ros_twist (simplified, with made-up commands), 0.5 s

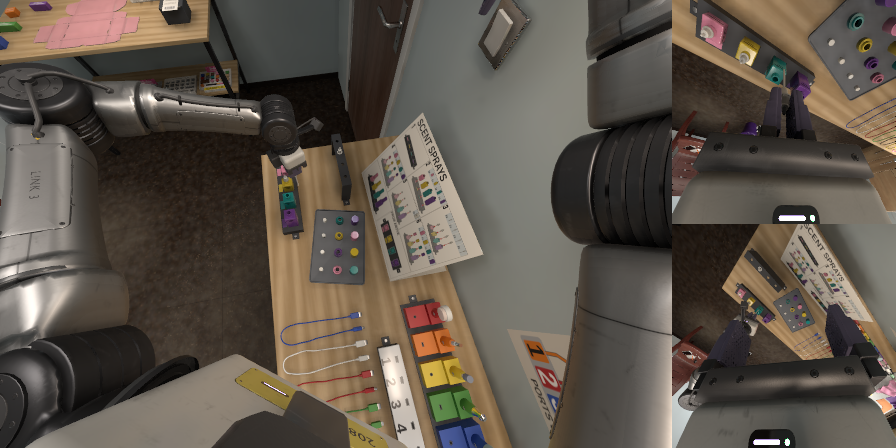R 640 44 591, 22 10 -97, 0 -99 -10, 94. L 502 282 216, 1 0 -100, -55 -84 0, 11. Base. Head 24 69. Camera 211 23 748, 33 15 -93, 40 -91 0

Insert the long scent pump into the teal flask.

right_twist: {linear: {x: 0.000, y: 0.000, z: 0.000}, angular: {x: 0.00, y: 0.00, z: 0.00}}
right_gripper: {position: 0.094}
left_twist: {linear: {x: -0.046, y: 0.053, z: -0.059}, angular: {x: 0.00, y: 0.00, z: 0.00}}
left_gripper: {position: 0.000}
cmd_vel: {linear: {x: 0.000, y: 0.000}, angular: {z: 0.000}}
head: {pan: 0.00, tilt: 0.00}
